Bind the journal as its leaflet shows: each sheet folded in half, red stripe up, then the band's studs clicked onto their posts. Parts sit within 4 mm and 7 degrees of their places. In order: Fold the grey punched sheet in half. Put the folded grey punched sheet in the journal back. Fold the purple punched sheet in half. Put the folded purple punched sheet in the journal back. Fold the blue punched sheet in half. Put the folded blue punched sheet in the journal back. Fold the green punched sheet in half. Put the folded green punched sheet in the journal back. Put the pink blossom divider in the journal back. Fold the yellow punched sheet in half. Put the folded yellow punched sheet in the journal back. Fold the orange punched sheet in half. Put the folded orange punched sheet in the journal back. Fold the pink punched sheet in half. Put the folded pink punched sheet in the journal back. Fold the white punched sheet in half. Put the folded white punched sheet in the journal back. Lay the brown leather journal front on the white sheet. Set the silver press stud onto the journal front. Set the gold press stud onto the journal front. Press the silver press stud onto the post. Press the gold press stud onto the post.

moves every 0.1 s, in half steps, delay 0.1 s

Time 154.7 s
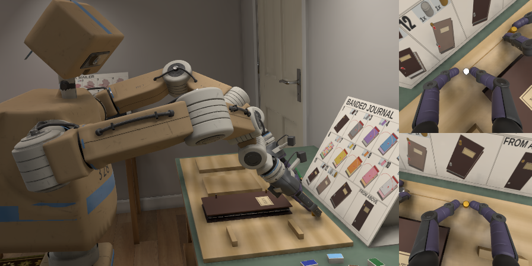C512 R565603501564574520529500404014t500483647i500514647e500529441 L562603536548583470446501416018t500515646i500481647e481524582

Rt500506500i500495500 Lt500496500i500507499
Rt500506500i500499500 L495500497t500496500i500506499
Rt500505498i500494498 Lt500495500i500506499
Rt500509496i500488495 Lt500499500i500503499
Rt500512495i500484494 Lt500496498i500508497
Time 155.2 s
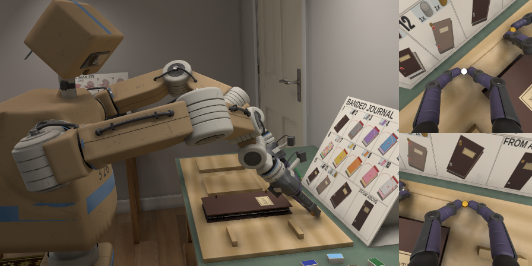C512 R565603500564574520529500404010t500485647i500512647e500529440 L561603535547583470446500416010t500511646i500484647e481524582

Lt500494497i500513495
Rt500511496 Lt500493496i500514494
Lt500492497i500513495
hold
hold
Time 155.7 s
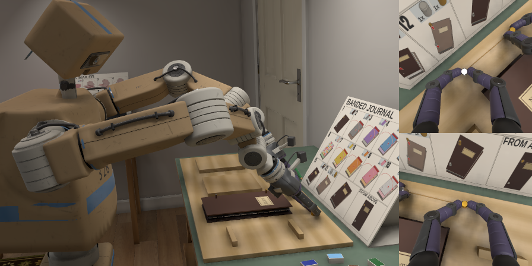C512 R565603500564574520529500404008t500485647i500511647e500529440 L561603535547583469446500416008t500511646i500486646e481524582

R497498496 L498494500
R497492496 L498490500
R498480498 L498478498t500495498i500508498
R498466500t500508497i500490496 L496466499t500497499i500505499
R494454503500496498500t500506498i500493497 L487454498
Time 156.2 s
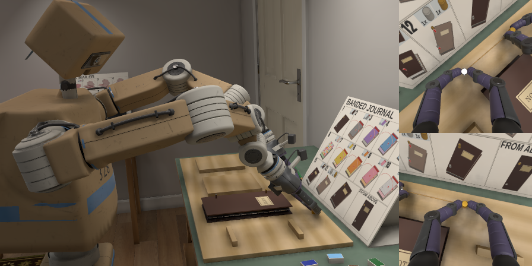C512 R565600500564574519529500404008t500486647i500511647e499526440 L561599535547583470445500416009t500511646i500485647e480521582

R489446506500494500500 L477446496i500506498
R482448513500490500500 L460448495
R475454521500484500500e491470498 L448454491t500496498i500507497
R466468525500478500500 L433468490
R462482523500476500500 L423482492t500495497i500508497
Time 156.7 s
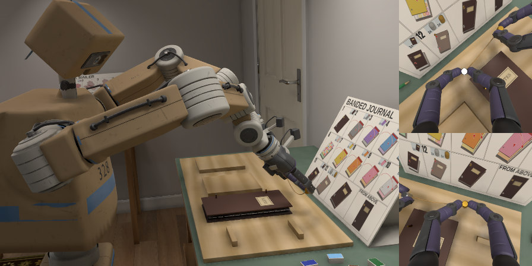C512 R560588505561574527541500409009t500486647i500512647e497518438 L550588533548582470446500416009t500511646i500485647e475510587

R460492524500474500500 L418492495t500496498i500506498
R459498522500474500500 L416496497500502502500t500495498i500507498
R459498522500474500500 L418498497t500494498i500508497
R458496524500474500500 L417500493t500493498i500510497
R454496527500474502500 L421500490t500493497i500511496
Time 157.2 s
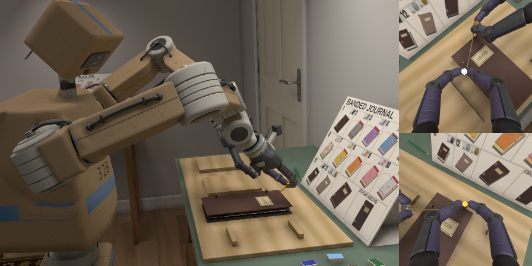C512 R549587512554574541561499421009t500486647i500512647e497517433 L528587532547583469445500416009t500511646i500485647e468504595

R452498529500472502500 L423498490t500492497i500513496e484480503
R454500527500474500500 L423500490e486478499
R456504526500474500500 L421504490i500512495e489482494
R459508530500474500500 L419508488e492484489
R463512531500474502500 L419514488t500495498i500508497e496486480
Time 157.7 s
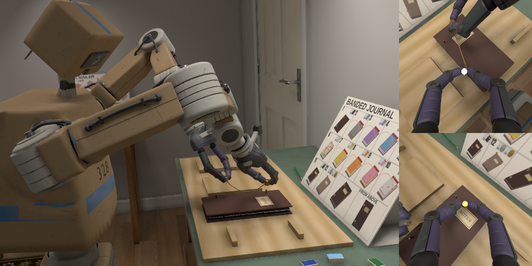C512 R537589520542574552579499438009t500486647i500512647e497517432 L507588529547583469445500416008t500511646i500486647e464498594

R475508519500482502500 L446508492i500507498e499492484
R489502506 L477502496t500497498i500505498e501498494
Le502502502
hold
Lt500496499
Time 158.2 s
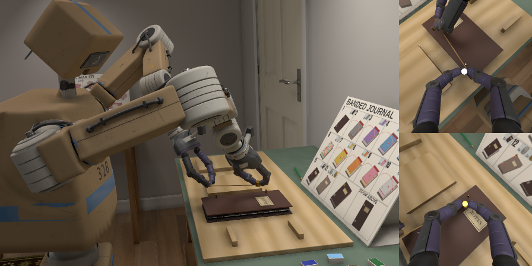C512 R534590523537575555583500445009t500486647i500512647e497519433 L500590528547583469445500417009t500512645i500485647e464496592

L498498498
hold
hold
R522510520 L512510488
R541520537 L524522477
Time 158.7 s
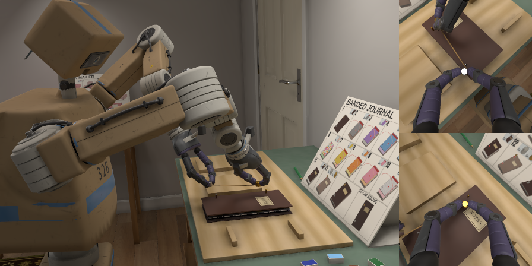C512 R537592526537575555583500445009t500486647i500512647e498520435 L502592526547583469445500417009t500511646i500485647e465497591

R529520527 L519520482
R508510511502500498500t500507497i500490496 L505508493t500495498i500507498
Ri500492497 L496500499t500496498i500506498
Rt500506498 L496498499
hold
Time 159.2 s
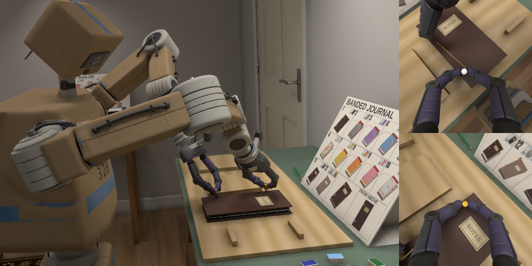C512 R540594528537574556583500445009t500486647i500512647e499523439 L504594525547583469445500417009t500511646i500485647e468500588

R500498500
hold
hold
R498498498 L498500500
R500502498 L498502500
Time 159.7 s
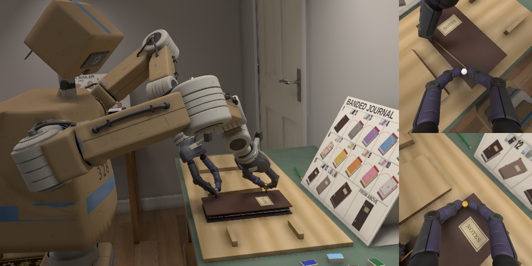C512 R540594528537574556583500445009t500486647i500512647e499523439 L504594525547583469445500417009t500511646i500485647e468500588

R500504498 L498504498
R498504500 L496506499
R498502500
hold
R498498498
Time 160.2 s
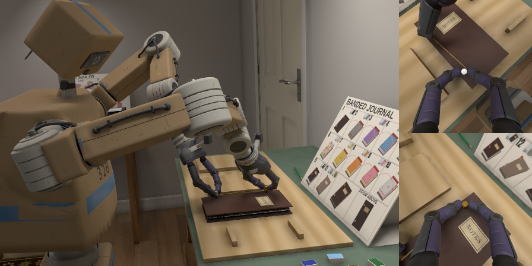C512 R540596528537574556583500445009t500486647i500512647e499524439 L504596525547583469445500417009t500511646i500485647e469501588

hold
L498498498
R498502500 L498502498
R498506500 L498504498
R500506498 L498504500
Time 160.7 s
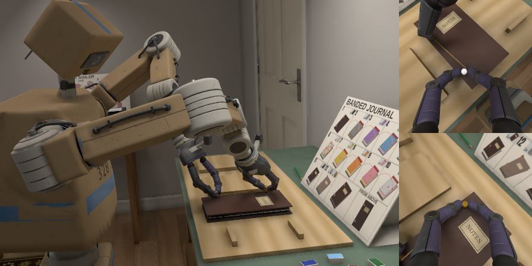C512 R540596528537574556583500445009t500486647i500512647e499524439 L504596525547583469445500417009t500511646i500485647e470502588

R500504498 L498504500
Rt500507497i500491496
Rt500508497i500489496 Li500507498
Rt500509496i500488495 Lt500496498i500508497
Rt500510496i500487495 Lt500495498i500509497
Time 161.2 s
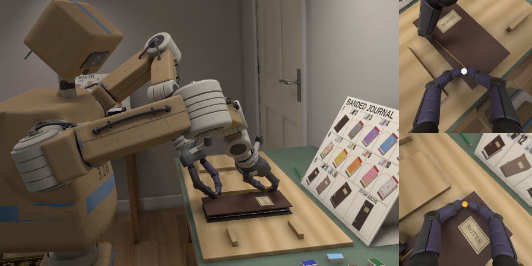C512 R540597528537574556583500445008t500486647i500511647e499525439 L504597525547583469445500417009t500511645i500485647e470502588

Rt500511496i500486494 Lt500494498i500510497
Lt500493497i500511496
Lt500492497i500513495
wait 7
Lt500494498i500509497
Rt500507497i500491496 Lt500498499i500503499
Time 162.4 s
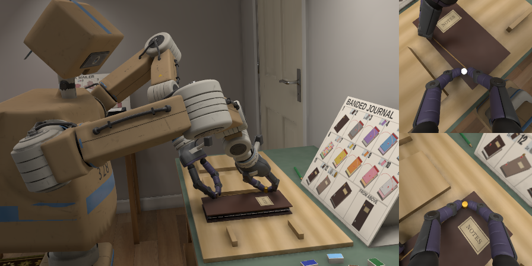C512 R540597528537574556583500445008t500486647i500511647e499525439 L504597525547583469445500417008t500511645i500485646e470502588

Rt500500499i500501499 Lt500501500i500499500
Rt500495500i500507500 Lt500503500i500497500
R498500500t500495499i500508500 Lt500505500i500495500
Rt500495500i500508501
Ri500504500
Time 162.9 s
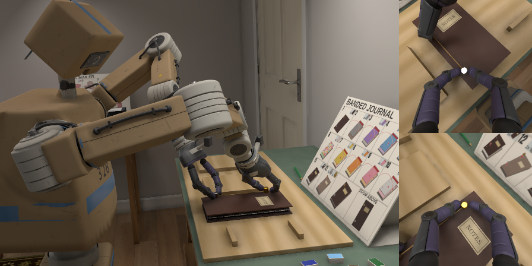C512 R540597528537574556583500445020t500481646i500518647e499525439 L504597525546583469445500417017t500515646i500481647e470502588

R498496498t500499500i500501500
Lt500502500i500501500
R498490498t500501500 L498492498t500503500
R496484499 L498484498
R493476497 L498474498
R493470495 L500468498
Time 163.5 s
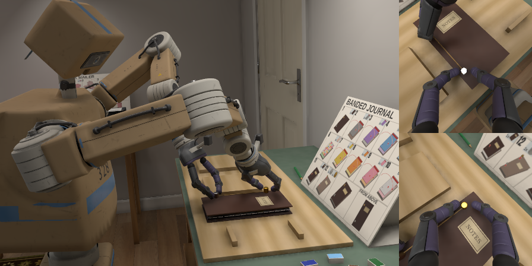C512 R540595528537574556583500445022t500481646i500519647e499523439 L504595525547583469445500417021t500519646i500481647e469500588

R495478495 L500476498
R497490496
hold
L498498498
hold
hold
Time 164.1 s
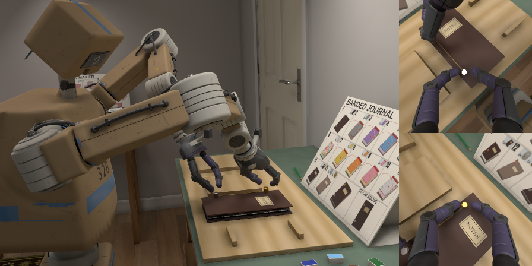C512 R539592527537574556583500445022t500481646i500519647e498522438 L504592525547583469445500417021t500519646i500481647e467499589

hold
Rt500505500i500495500 Lt500496500i500505500
hold
Rt500505500i500495500 Lt500496500i500505500
Rt500505500i500495500 Lt500496500i500505500
Rt500505500i500495500 Lt500496500i500505500
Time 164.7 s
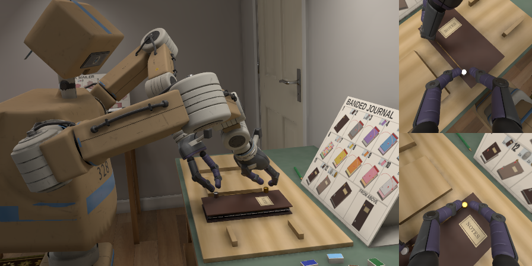C512 R539592527537574556583500445011t500487646i500514647e498522438 L504592525547583469445500417011t500514646i500486647e467499589

Rt500505500i500495500 Lt500496500i500505500
Rt500505500i500495500 Lt500496500i500505500
Rt500505500i500495500 Lt500496500i500505500
Rt500504500i500495500 Lt500496500i500505500
Rt500503499i500495498 Lt500496501i500504500
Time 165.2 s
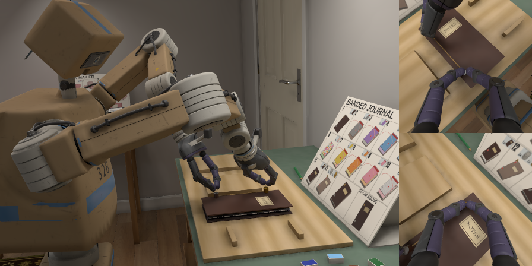C512 R539592527537574556583500445000t500494646i500508647e498522438 L504592525547583469445500417000t500508646i500493647e467499589

Rt500511495i500483492 L498500500t500498499i500505498
R496500501t500506497i500491496 L499502504t500490495i500517492
R496504501t500504499i500494498 L499506506t500494497i500510496
R496510501t500503499i500495498 L496510503t500496499i500506498e506508501
R496514499i500495498 L496514499t500497499e509510496
R494518499t500503498 L494518499e511514496
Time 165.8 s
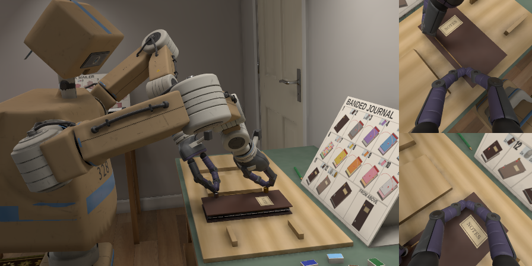C512 R539594527538574556583499444000t500494646i500508647e499523438 L504593526547583469445500416000t500507646i500495646e468500589

R491520498t500505497i500491496 L491522498i500505498e513516496
Rt500506497i500488495 L493520495t500497498e511514494
Rt500507497i500486494 Le511514496
R493512497t500508497i500485494 L489518498i500504499
R492512499t500509496i500484493 L490518500
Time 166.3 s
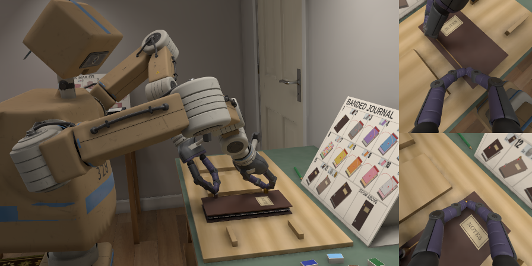C512 R539595527538573556583499444000t500495645i500509647e499524438 L504594526548582469445501416000t500508646i500495645e469500588

R494512501i500482492 L492518501t500498499
R496512501t500510495i500481491 Li500504500
Rt500511495i500480491 L494516501
R498506498t500512494i500478489 L496510499
R500494498 L496498499t500498499
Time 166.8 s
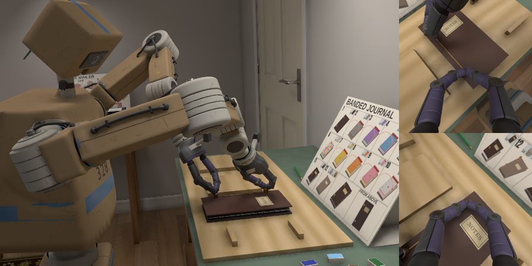C512 R539595528538573556583500444000t500495646i500509647e499524438 L504594526548582469445501416000t500508645i500495644e469501589

R500488500t500514493i500476488 L496492499
R500488500t500515492i500475487
Rt500516492i500474486 Li500503499
Rt500512494i500481490 L498496498
hold
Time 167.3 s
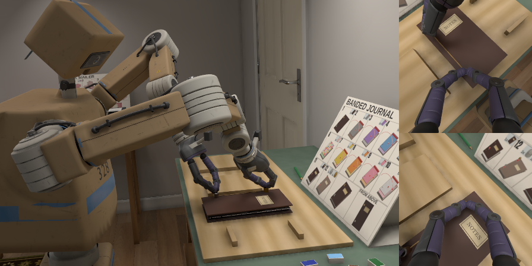C512 R539594528537574556583500445000t500495646i500508647e498523438 L504593526547583469445500417000t500508645i500495646e468500589

Rt500509495i500484492 Lt500499499i500501499
Rt500500498i500494496 L498498500t500506500i500494500
Rt500489500i500507499 Lt500512501i500486501
Rt500486500i500512500 Lt500513501i500484501
Li500488501
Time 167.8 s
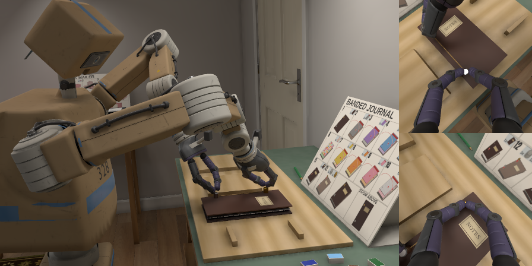C512 R539593528537574556583500445014t500484646i500514646e498522438 L504593526547583469445500417021t500520646i500482647e468500589

Lt500503500i500495500
hold
Lt500499500
R498500500 L498500498
R500502502 L500502498
R500508502 L502508498t500499500i500501500
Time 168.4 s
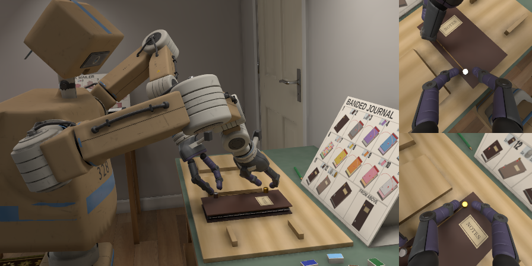C512 R539594528537574556583500445023t500480646i500519647e499523438 L505594525547583469445500417024t500521646i500479647e468500589

R498518500 L500518498
R498518500 L498518498
hold
L496500501
hold
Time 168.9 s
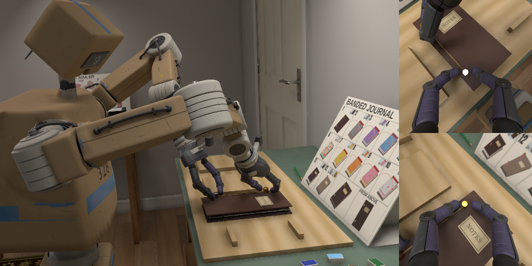C512 R539597528537574556583500445023t500480646i500519647e499525439 L504597525547583469445500417023t500520646i500480647e470503588

R498498498
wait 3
Rt500505500i500494499 Lt500495500i500505500
hold
Ri500494500 Lt500495500i500505500
Rt500505500i500495500 Lt500495500i500505500
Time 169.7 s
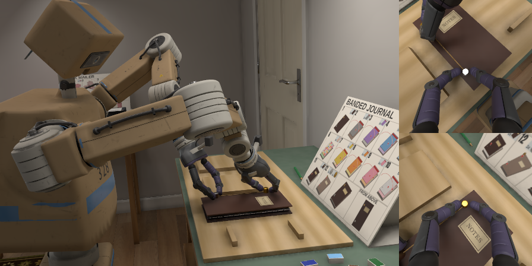C512 R539597528537574556583500445013t500484646i500514647e499525439 L504597526547583469445500417013t500515646i500485647e470503588

Rt500499500i500496500 Lt500495500i500505500
Rt500499500i500495500 Lt500499500i500505500
Rt500503499i500495498 Lt500497498i500505498
Rt500509497i500490495 Lt500493496i500511495
Rt500513495i500485492 Lt500488495i500516493
Ri500485493 Li500515493
Li500515493
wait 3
L498494498
L498490498
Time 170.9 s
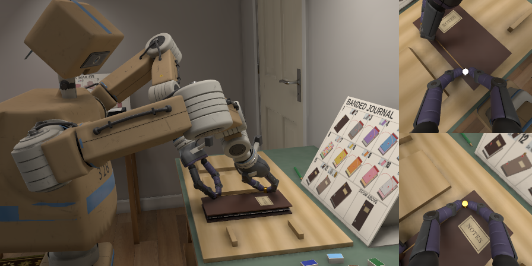C512 R539597528537574556583500445008t500486646i500511646e499525439 L504597525547583469445500417008t500513646i500488646e470502588

L498488498
L498492500
hold
hold
hold
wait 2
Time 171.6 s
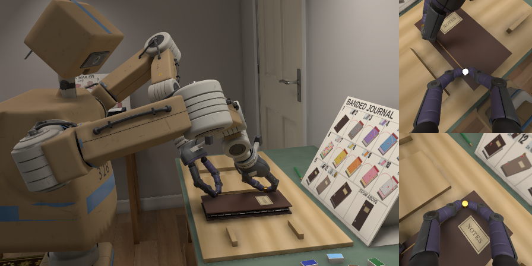C512 R539597528537574556583500445008t500486646i500511646e499525439 L505596525547583469445500417008t500513646i500488646e470502589

hold
R498492498 L498502498
R498488498 L498506498
hold
hold
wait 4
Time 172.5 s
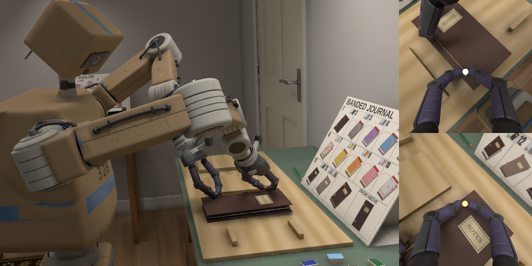C512 R539596528537574556583500445008t500486646i500511646e499524439 L505597525547583469445500417008t500513646i500488646e470503588

hold
R498500500
R498504500
R498504498
hold
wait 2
